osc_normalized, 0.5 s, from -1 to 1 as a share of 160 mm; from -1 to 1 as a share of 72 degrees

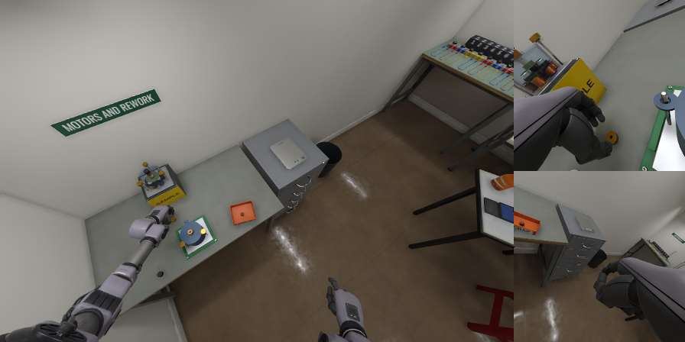R 231 -251 246, 0 -1 -100, 100 0 0, 0, tips 32 78 94, 26 110 121, 5 41 64, -11 37 59, -27 36 54. L 333 542 58, 0 0 -100, -94 -34 0, 33, tips 15 -23 124, 23 -71 125, 5 -71 125, -11 -40 66, -27 -38 60. Base. Camera 223 21 1019, 47 15 -87, 31 -95 0

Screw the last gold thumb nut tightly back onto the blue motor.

[0.000, 0.000, 0.000, 0.000, 0.000, 0.000, 1.00, 0.000, 0.000, 0.000, 0.000, 0.000, 0.000, 0.000, 0.000, 0.000, 0.000, 0.000, 0.000, 0.000, 0.000, 0.000, 0.014, 0.010, -0.148, 0.000, 0.000, 0.000, 0.31, 0.000, 0.000, 0.000, 0.000, 0.000, 0.000, 0.000, 0.000, 0.000, 0.000, 0.000, 0.000, 0.000, 0.000, 0.000, 0.000, 0.000, 0.000]
